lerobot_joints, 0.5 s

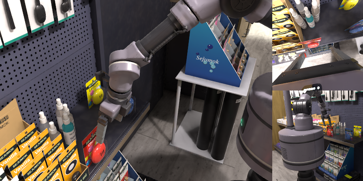R joints -36 55 75 -26 45 35, 555 330 163, 25 -1 -97, -1 -100 1, 106. Torso joints 137. Camera 192 845 749, 37 -73 -57, -89 -46 0
{"j1.pos": -35.9, "j2.pos": 54.7, "j3.pos": 75.5, "j4.pos": -26.1, "j5.pos": 45.5, "j6.pos": 34.7, "grip.pos": 97, "t1.pos": 137.1}

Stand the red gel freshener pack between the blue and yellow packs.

{"j1.pos": -37.8, "j2.pos": 56.3, "j3.pos": 70.9, "j4.pos": -26.3, "j5.pos": 48.9, "j6.pos": 34.4, "grip.pos": 97, "t1.pos": 137.1}
